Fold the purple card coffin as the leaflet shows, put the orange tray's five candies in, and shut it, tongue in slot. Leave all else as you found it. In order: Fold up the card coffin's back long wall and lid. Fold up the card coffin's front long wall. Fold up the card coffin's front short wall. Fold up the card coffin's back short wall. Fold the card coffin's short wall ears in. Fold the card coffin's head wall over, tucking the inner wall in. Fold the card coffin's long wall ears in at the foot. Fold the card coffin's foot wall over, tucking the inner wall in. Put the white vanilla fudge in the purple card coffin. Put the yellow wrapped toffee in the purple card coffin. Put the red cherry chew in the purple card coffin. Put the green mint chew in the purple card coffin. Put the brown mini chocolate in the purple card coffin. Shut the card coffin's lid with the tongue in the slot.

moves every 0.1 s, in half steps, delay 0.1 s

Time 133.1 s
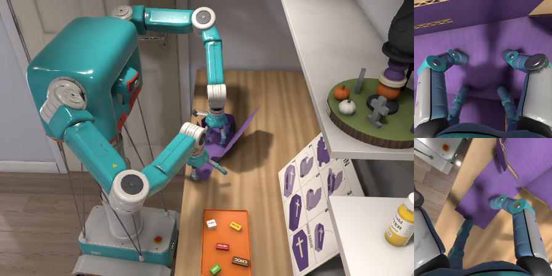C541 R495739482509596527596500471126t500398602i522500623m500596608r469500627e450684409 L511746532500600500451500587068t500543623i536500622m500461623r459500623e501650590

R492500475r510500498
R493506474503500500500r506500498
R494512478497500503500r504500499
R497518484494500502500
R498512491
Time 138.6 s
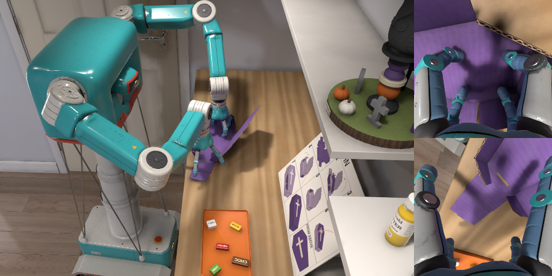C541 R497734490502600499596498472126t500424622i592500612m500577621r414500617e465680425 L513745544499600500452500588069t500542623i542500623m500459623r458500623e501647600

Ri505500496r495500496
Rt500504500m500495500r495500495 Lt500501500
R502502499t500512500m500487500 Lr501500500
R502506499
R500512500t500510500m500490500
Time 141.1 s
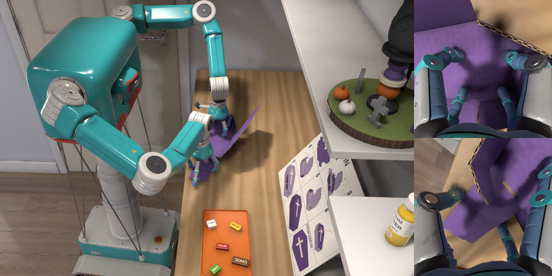C541 R497746490502600500596498472071t500458623i592500612m500542623r410500614e463686426 L513745544499600500452500588070t500542623i542500623m500458623r458500623e501648600

hold
Lt500500499i501500502
Rr497500497
R500504500r497500497
R500504500499500496500r497500497 Lt500500501
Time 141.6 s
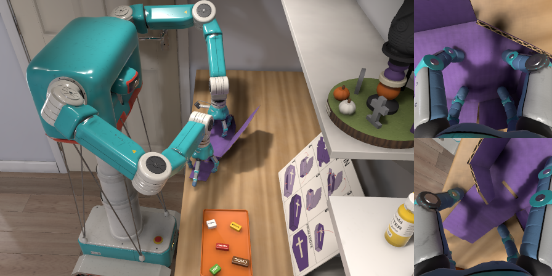C541 R497746490501600500596499472071t500458623i592500612m500542623r407500611e463686426 L513745544499600499452500588070t500542622i542500623m500458623r458500623e501648601

Lt500500501
hold
Rt500499501
Li502500502r503500501
Rt500504497m500496496r497500497
R500508500t500505495m500495495 Lt500499500
R502508499t500505495m500495495
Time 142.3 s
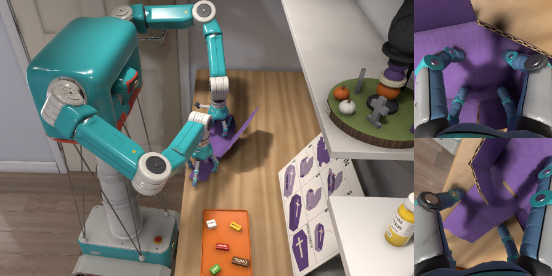C541 R497746490502600500596498472070t500458622i592500612m500541622r407500611e463686426 L513745544499600499452500588070t500542623i542500623m500458623r458500623e501648601

R502506499t500505495m500497497
R502506499t500505498m500497500
Rt500505501i502500498m500493500r498500499
Ri499500501m500492500r501500501
Rt500504500i497500502m500491498r504500503
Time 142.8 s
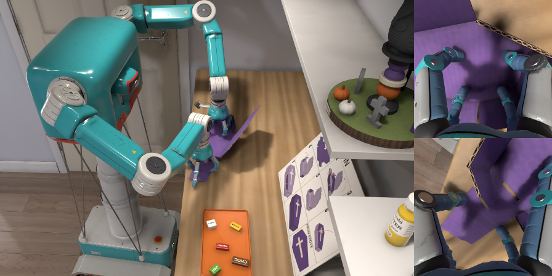C541 R497747490503600499596497472061t500464617i592500612m500539619r407500611e463686426 L513745544500600499452500588069t500541623i542500623m500459623r458500623e501648601

Ri497500502r505500504
Rt500505499m500489497 Lr503500500
Rt500510497i496500503m500482494r504500503
Rt500513496i494500504m500478492
R499502498500500500500r503500502
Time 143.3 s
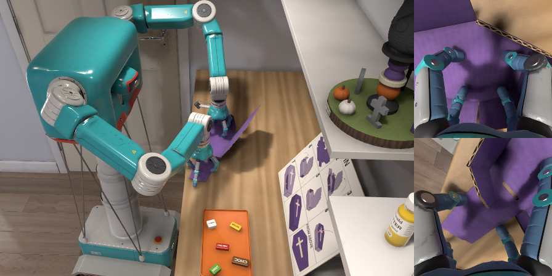C541 R497747490503600500596497472060t500464617i588500615m500538619r411500615e463686426 L513745544499600499452500588069t500541623i542500623m500459623r458500623e501648601

R499500498501500502500r503500502 Li502500501
R498494501498500504500t500513496i497500502m500477492e505490503 Lt500501500
R498488501492500507500i497500502r503500502
R498484504485500507500 Lr502500500
R500482506482500507500 Lm500499500
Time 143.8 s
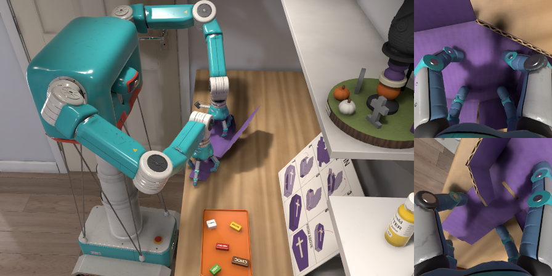C541 R497746490500600498596499472060t500465618i582500619m500538619r415500618e464684427 L513745544499600500452500588069t500541623i542500623m500459623r458500623e501647601

R501482507480500507500
R501482510478500508500
R502480511478500508500
R502480511477500507500 Li501500502
R502484511480500507500e521478543
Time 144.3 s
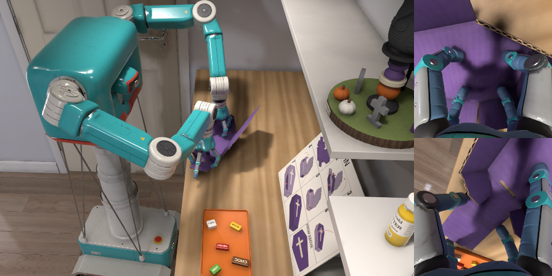C541 R498741491494597478596500472060t500465618i580500620m500538619r417500619e471681438 L513745544499600500452500588069t500541623i542500623m500459623r458500623e501647600

R502488509485500505500e518478532
R501492504
R498494501 Lr502500501
hold
hold
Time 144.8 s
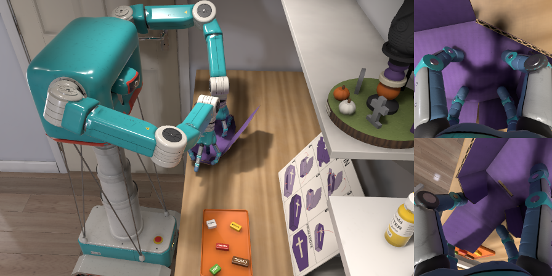C541 R498739493491594468596500472060t500465618i580500621m500538619r417500619e474677445 L513745544499600499452500588069t500541623i542500623m500459623r458500623e501648601

R499498498t500510496m500483495 Lt500501500
R499500496504500499500t500504499m500494499
R498498494509500498500t500499501m500501501 Lt500501500
R498494491510500496500t500498503m500502503 Lr501500501
R498484489517500496500t500496504m500504503 Lt500499500i500500502
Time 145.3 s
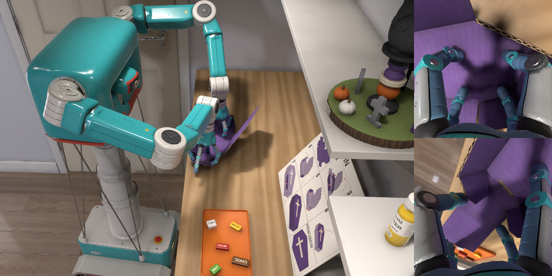C541 R498740492491595470596500471060t500465618i580500620m500539619r417500619e473678442 L513745544499600499452500588070t500542623i542500623m500458623r459500623e501648601

R498474483527500492500t500489504i507500495m500509503r494500496 Lt500499500
R495472470544500486500t500490503i511500492r493500495
R491474463555500484500t500492501i512500492
R492478467549500486500i510500493r496500497
R496484477536500490500i507500495r496500497
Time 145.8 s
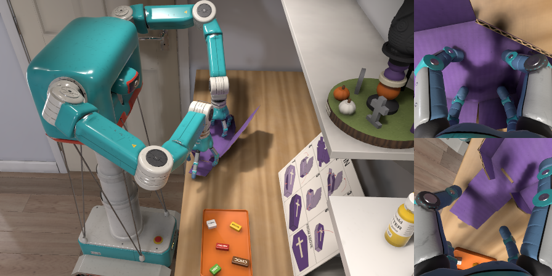C541 R497734488500600498596500471079t500454623i587500616m500547623r412500616e463678421 L513745544499600499452500588070t500542623i542500623m500458623r459500623e501648601

R499490487519500494500r492500493 Lr501500500
Ri502500498
hold
R501500502r495500495
Rt500490500i495500503m500510500r497500498
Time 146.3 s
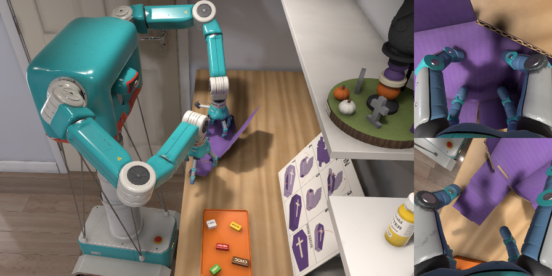C541 R496732484506598520596500471082t500452623i596500609m500548623r408500612e455679411 L513745544499600499452500588070t500542623i542500623m500458623r458500623e501648601

Rt500492501i485500510m500509500r506500505
Rt500483498i484500511m500517497
Rt500476493i484500509m500517496r516500510
Rt500477492i483500508m500517495r516500510
Rt500483493i483500507m500517494r517500509
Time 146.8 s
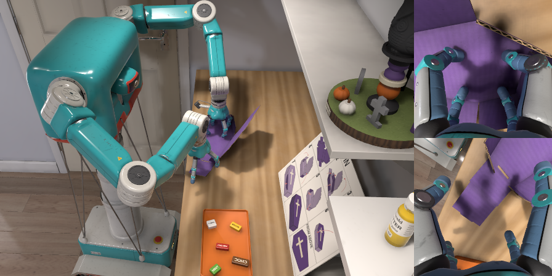C541 R496732484506598520596500471116t500434622i580500619m500564622r415500617e456679411 L513745544499600499452500588070t500542623i542500623m500458623r458500623e501648601

Rt500489495i482500506m500514494r518500507
Rt500492496i482500504m500511495r518500506
Rt500490494i482500503m500508496r518500505
Rt500489493i482500502m500506498r518500503 Li501500501
Rt500490493i482500500m500505498r514500502 Lr502500501
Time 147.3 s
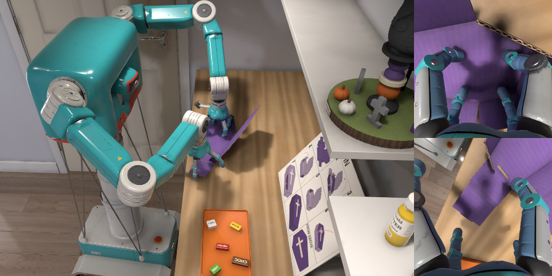C541 R496732484506598520596500471126t500412612i555500628m500583615r442500629e456679411 L513745544499600499452500588070t500542623i542500623m500458623r458500623e501648601

Ri482500499m500505498r510500501
Ri483500498m500505497r508500500
R500500497502500499500i486500497m500505497r506500499
R494500484510500496500i490500497m500505497r505500499
R487500469522500494500i493500497m500505497r505500499
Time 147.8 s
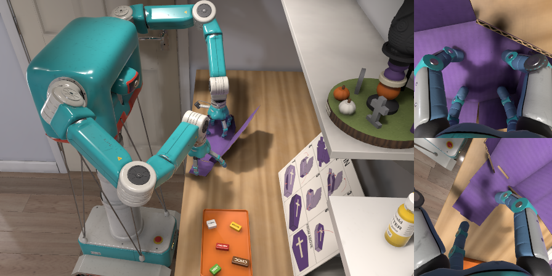C541 R496732484506598520596500471126t500402605i529500627m500590612r459500631e455679411 L513745544500600499452500588070t500542623i542500623m500458623r459500623e501648601

R483500462526502493500i495500498m500505497r506500499
R485500465525502492500m500505497r506500498 Lr501500501
R493500480516502494500r506500498
R499500493m500501499r506500498 Li500500502
Rr506500498
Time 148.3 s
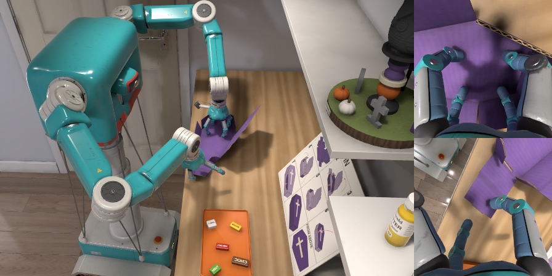C541 R492732477513591539595500470126t500402605i522500624m500598607r467500629e441681399 L513745544500600500452500588070t500541623i542500623m500458623r458500623e501648601

Rr506500498 Lr501500500
Rm500501499r503500498
Rr504500497
Rr504500497
Rr504500498
Lm500501500
hold
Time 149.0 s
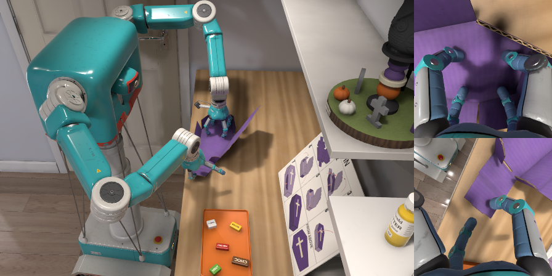C541 R492732476513591539595500470126t500402605i522500624m500599606r477500624e441681399 L513745544499600499452500588070t500541623i542500623m500458623r458500623e501648601

Lr501500501
hold
hold
Lt500501500
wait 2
R500504500503500500500 Lt500499500
R499512498507500499500 Lt500499500
R500522497506500498500
R502530499506498498500
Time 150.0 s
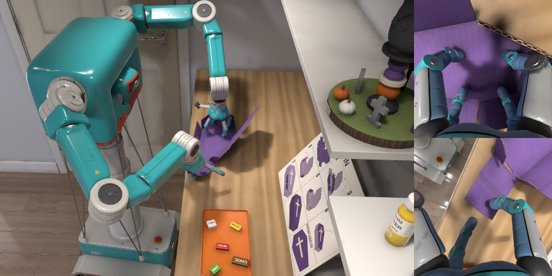C541 R492734476513590542595500470126t500402605i522500624m500599606r478500624e439682399 L513745544499600499452500588069t500542623i542500623m500459623r458500623e501648601

R501534502
R501534502503500500500
R504526507
R505518515e509508511
R504508517
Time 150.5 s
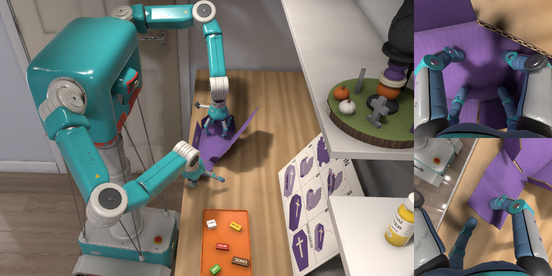C541 R492742478514589544596500470126t500402605i522500624m500599606r478500624e437687400 L513745544499600499452500588069t500541623i542500623m500459623r458500623e501648601

R506502516497500500500
R507500518
R509498519494500502500
R508502522485500505500 Li501500502
R508504525475500508500
